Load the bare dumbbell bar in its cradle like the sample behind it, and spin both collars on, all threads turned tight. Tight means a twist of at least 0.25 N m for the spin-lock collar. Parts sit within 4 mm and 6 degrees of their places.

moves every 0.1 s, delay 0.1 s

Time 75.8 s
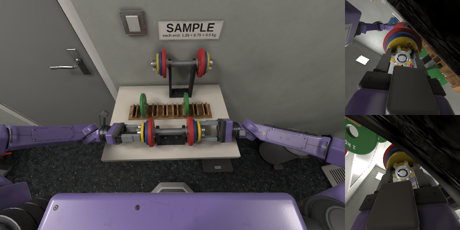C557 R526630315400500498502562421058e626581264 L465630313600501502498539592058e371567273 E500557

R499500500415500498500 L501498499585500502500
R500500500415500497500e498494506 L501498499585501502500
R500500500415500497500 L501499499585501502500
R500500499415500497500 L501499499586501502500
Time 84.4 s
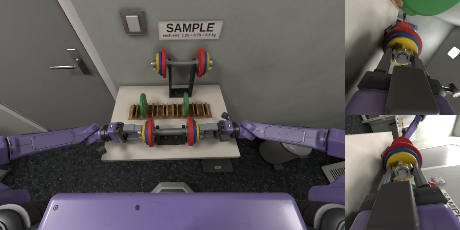C557 R525630314400500498500400500054e624575271 L466630313600500502500401511056e368575266 E500557

hold
hold
R500500500495500500500
R500500500493500500500
R500500500493500500500
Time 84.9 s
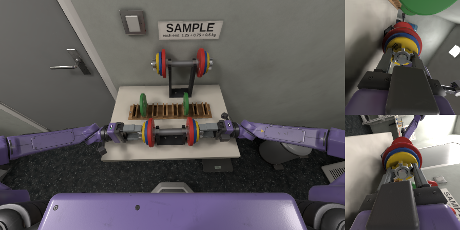C557 R525630314400500498500400503054e624574271 L466630313600500502500400509056e368575266 E500557

R500500500494500500500
hold
hold
hold
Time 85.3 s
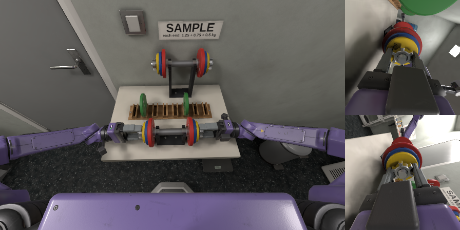C557 R525630315400500498500400508054e624574271 L466630313600500502500400509057e368575266 E500557

R500500500496500500500
R500500500493500500500
hold
hold
hold
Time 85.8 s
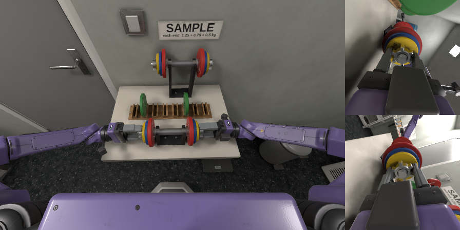C557 R525630315400500498500401510054e623574271 L466630313600500502500400509057e368575266 E500557

hold
R500500499496500500512 L500499500502500500510
L500499500502500500509
hold
hold
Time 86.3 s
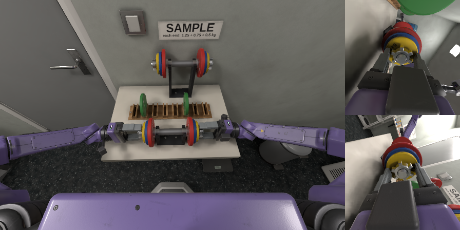C557 R525630314400500498500401513066e623574271 L466630313600500502500400507066e368575266 E500557

R501499500499500500514 L499501500501500500514
R504500500 L495501500
R510500500 L490500499
R519499500 L482500499
